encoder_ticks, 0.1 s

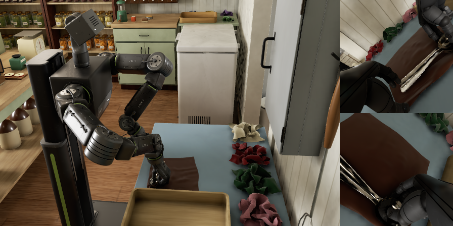R joints 89 54 -122 124 57 -61 82, 381 -194 778, -42 1 -91, 91 -1 -42, 11, tips 13 29 103, 20 53 105, 5 53 105, -8 35 51, -18 33 46. L joints 102 -14 -134 124 45 -81 154, 340 -44 798, 10 0 -99, -99 0 -10, 37, tips 12 -14 104, 20 -64 106, 5 -64 105, -8 -34 56, -18 -33 50. Torso joints 677. Base. Camera 596 -1253 1675, -13 87 -47, 99 13 -3
3062,2665,660,3455,2691,1351,2975,11,13,29,103,20,53,105,5,53,105,-8,35,51,-18,33,46,3212,1885,518,3456,2562,1122,3799,37,12,-14,104,20,-64,106,5,-64,105,-8,-34,56,-18,-33,50,677,0,0,2048

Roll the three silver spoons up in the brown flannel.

3071,2655,660,3428,2750,1362,2937,0,13,34,102,19,50,104,5,51,104,-8,35,51,-18,33,46,3212,1885,519,3457,2562,1122,3799,38,13,-14,104,20,-63,106,5,-65,105,-9,-34,56,-18,-33,50,677,0,0,2048
